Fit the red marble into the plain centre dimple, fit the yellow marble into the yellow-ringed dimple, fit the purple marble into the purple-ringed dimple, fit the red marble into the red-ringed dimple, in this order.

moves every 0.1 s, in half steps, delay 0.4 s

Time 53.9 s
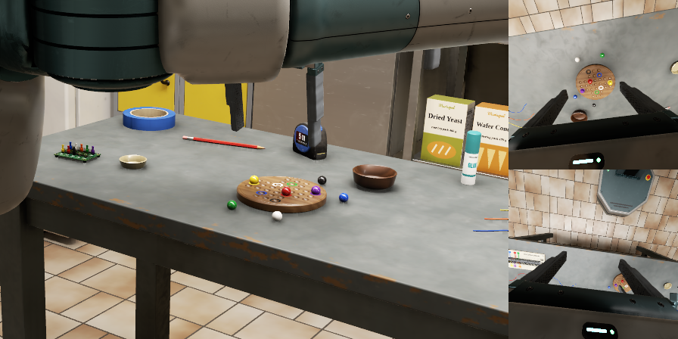C517 R537539499500600500415500552128e576507433 L513584574511598518415500552128e420522561

hold
hold
hold
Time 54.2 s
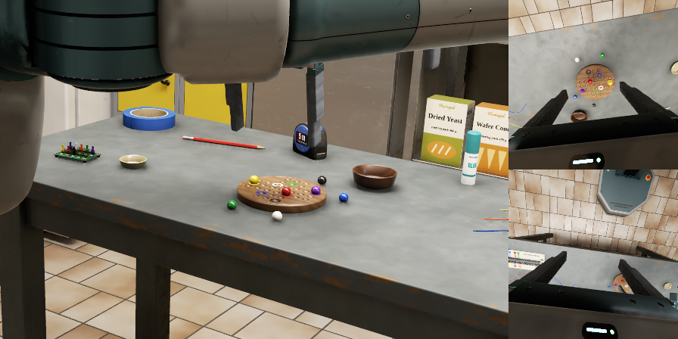C517 R537539500500600500415500552128e576507433 L513584574511598518415500552128e420522561

done
